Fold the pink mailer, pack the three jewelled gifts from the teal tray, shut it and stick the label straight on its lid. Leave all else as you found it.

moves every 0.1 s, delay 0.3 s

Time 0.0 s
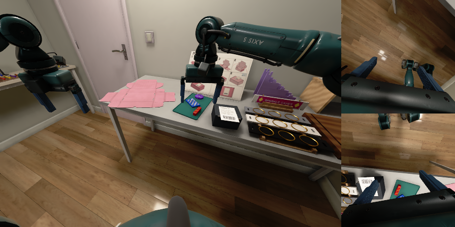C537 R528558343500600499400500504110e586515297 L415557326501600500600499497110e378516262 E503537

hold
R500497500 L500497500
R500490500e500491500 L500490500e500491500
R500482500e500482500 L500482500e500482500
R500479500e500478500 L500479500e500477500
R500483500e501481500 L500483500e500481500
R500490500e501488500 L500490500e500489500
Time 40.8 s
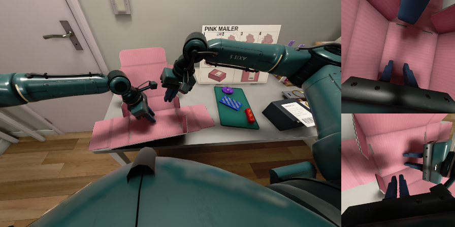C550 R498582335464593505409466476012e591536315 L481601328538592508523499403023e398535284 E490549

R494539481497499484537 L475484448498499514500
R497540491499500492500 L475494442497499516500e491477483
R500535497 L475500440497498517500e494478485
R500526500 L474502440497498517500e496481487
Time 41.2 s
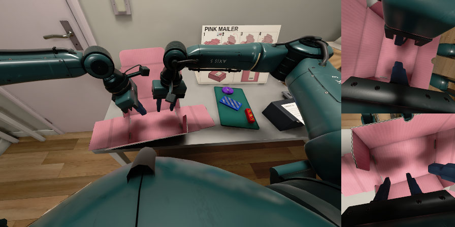C550 R496591327488599500403488477048e577533320 L474583318530595508524501403000e393523278 E490549

R500516501 L472507443496498517500e498486491
R500511500 L471515449496497517500
L471532469497496514500
L472542490498494509500
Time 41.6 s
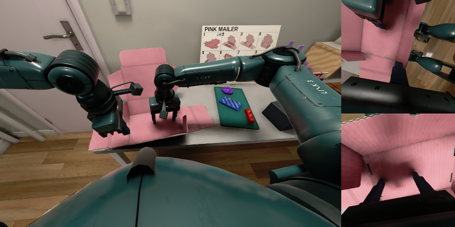C550 R495605324495600499403495477076e571539321 L464582294507600505526503404000e389514271 E490549

L474529514498486501500
L478508532499479495500
L488498543501475491500e486507483
L501497547502474489500e494504494
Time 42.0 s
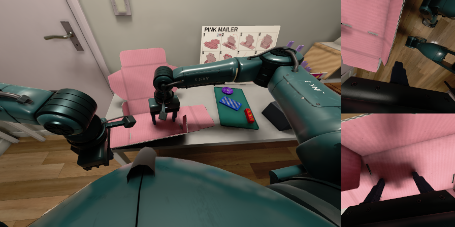C550 R495605325497600500403497477076e570539322 L453593280488599501531505405000e388516271 E490549

L515499543503473483500e495509497
L524501536503474478500e495513497
L528503526501474481500
L531504518498474488500
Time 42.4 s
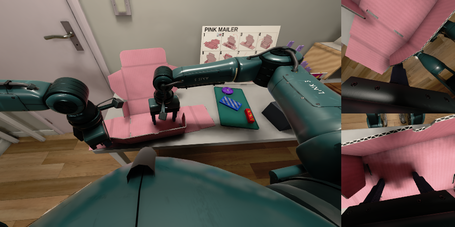C550 R495605325498600500403498477076e570539322 L447594295499600499561500421000e382520265 E490549

L533506508496475494500
L532509500495475496500
L528511493494475497500
L523511490494476498500
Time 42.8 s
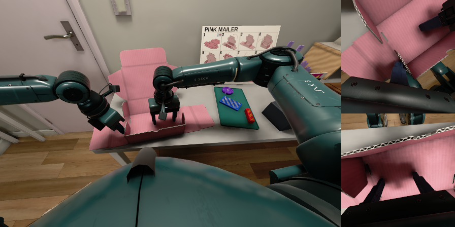C550 R495605325498600500403498477076e570539322 L458595307523597505584483449000e383524267 E490549

L512499494495482499500e508494507
L502484500497489499500
L495468505498491499500
L492462506497490499500
